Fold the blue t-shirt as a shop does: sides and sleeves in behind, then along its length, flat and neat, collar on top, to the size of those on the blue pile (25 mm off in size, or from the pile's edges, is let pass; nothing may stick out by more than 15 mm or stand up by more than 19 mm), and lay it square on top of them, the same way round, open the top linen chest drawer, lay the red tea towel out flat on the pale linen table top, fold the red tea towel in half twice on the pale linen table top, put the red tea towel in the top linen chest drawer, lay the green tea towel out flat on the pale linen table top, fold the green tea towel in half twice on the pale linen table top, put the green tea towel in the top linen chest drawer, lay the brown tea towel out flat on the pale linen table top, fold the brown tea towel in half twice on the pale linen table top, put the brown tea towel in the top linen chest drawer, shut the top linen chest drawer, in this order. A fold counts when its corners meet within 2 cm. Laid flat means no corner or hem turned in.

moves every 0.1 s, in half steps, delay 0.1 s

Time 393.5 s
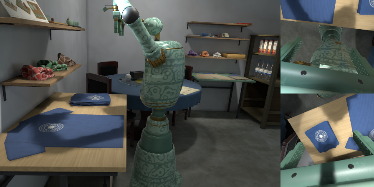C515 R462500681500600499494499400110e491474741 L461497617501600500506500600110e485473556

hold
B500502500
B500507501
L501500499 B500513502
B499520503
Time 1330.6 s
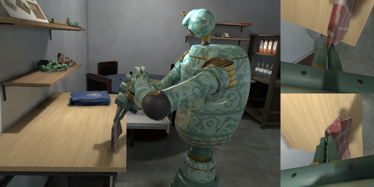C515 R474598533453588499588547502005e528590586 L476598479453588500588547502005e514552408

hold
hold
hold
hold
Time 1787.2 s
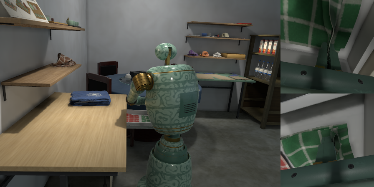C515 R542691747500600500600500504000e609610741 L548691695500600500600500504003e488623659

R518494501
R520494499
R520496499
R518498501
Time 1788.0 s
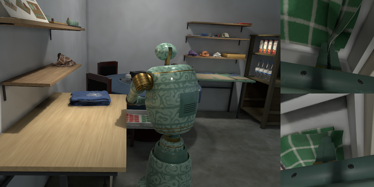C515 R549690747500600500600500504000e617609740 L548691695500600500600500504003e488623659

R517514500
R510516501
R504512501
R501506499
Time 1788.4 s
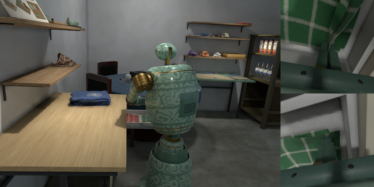C515 R552693747500600500600500504000e618610740 L548691695500600500600500504003e488623659

hold
hold
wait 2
L501500499500500514500
L501502499499500527500
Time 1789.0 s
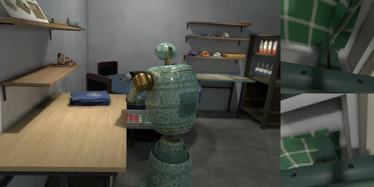C515 R552693747500600500600500504000e618610740 L548692695499600500600501504003e490623659

L503502500499500533500
L503500500499500533510
L506498500499500521508
L508498500500500508511
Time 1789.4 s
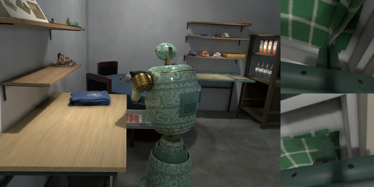C515 R552693747500600500600500504000e618610740 L549692695477597499597523503012e501620663

L508500500
L510498501501500499500
L508492500500500494500
L506482500500500492500
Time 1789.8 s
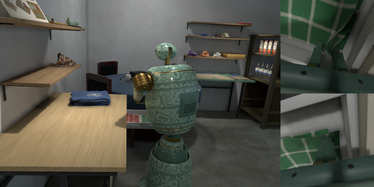C515 R552693747500600500600500504000e618610740 L551692695476597499597524504022e502620663

L504472501500500492500
L506464503500500492500
L506462503501500490500
L502462504501500490500
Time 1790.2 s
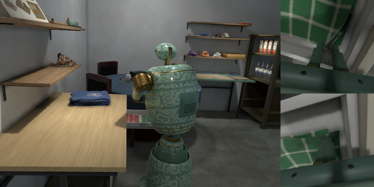C515 R552693747500600500600500504000e618610740 L552685696483598499598517504022e498618664

L490466504500500486500
L476470508500500483500
L459474511501500482500
L448476514500500483500
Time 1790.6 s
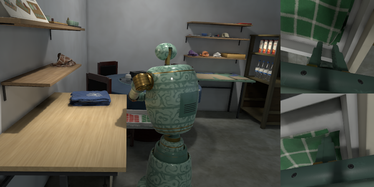C515 R552693747500600500600500504000e618610740 L549678697493600500600507504022e487616663

L463486509500500489500
hold
L500500500
hold
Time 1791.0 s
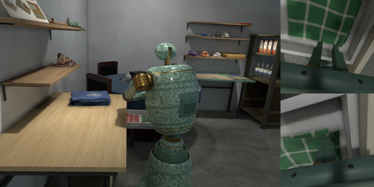C515 R552693747500600500600500504000e618610740 L543676699500600500600500504022e481616661

hold
hold
L501518499500500500493
L501536499500500500487
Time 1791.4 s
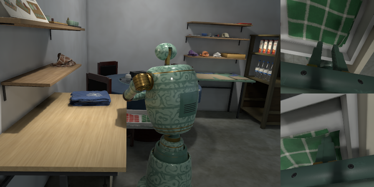C515 R552693747500600500600500504000e618610740 L543677699500600500600500504015e482617661

L501542499
L503538497500500500492
L504536496
L504534496
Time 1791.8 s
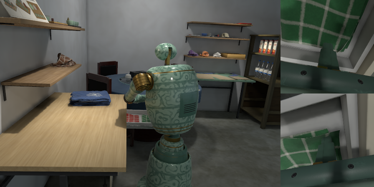C515 R552693747500600500600500504000e618610740 L543686698500600500600500504000e484621659

L507532496
L510528493
L518516490
L524504489
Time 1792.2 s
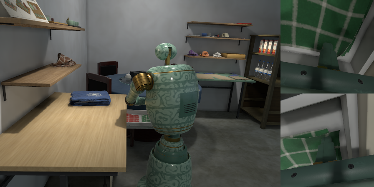C515 R552693747500600500600500504000e618610740 L546692697500600500600500504000e487624657

L528500491
L528500491
L525500494
L521502495
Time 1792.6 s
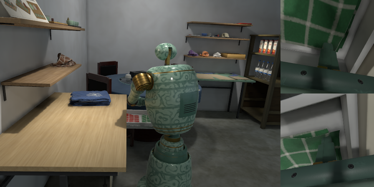C515 R552693747500600500600500504000e618610740 L551692695500600500600500504000e491625658

L517504494
L513506495
L507508498
L504508498
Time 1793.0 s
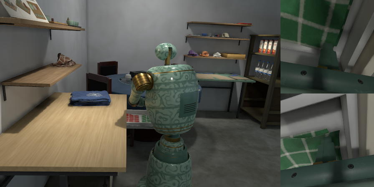C515 R552693747500600500600500504000e618610740 L554693695500600500600500504000e493626658

L503504500
hold
L500502500
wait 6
R500490500
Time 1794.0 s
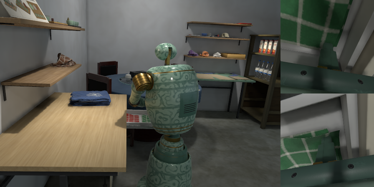C515 R552693747500600500600500504000e618610740 L555694695500600500600500504000e494626658

R500476500
R500468500
R499468499500500500520
R494468500
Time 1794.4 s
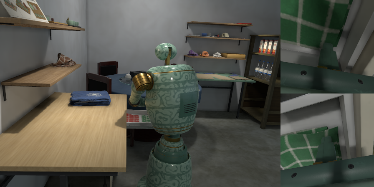C515 R552688747500600500600500504005e619607741 L555694695500600500600500504000e494626658

R487468502500500500535
R477468503
R466468504500500500519
R459468508
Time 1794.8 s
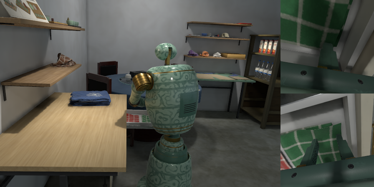C515 R547681748500600500600500504060e616605742 L555694695500600500600500504000e494626658

R455470507
R470480505
hold
hold
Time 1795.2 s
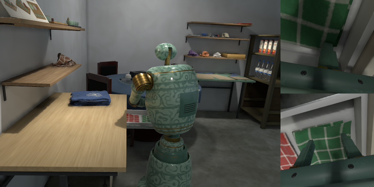C515 R541677749500600500600500504060e611604743 L555694695500600500600500504000e494626658

hold
R513510512500500500480
R526520522500500500460
R530524526
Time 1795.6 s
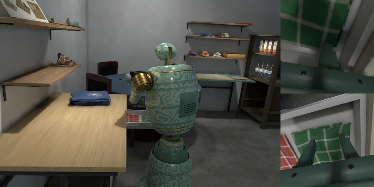C515 R544679751500600500600500504021e613605743 L555694695500600500600500504000e494626658

R526522522500500500479
R519522518
R514522511
R510522507
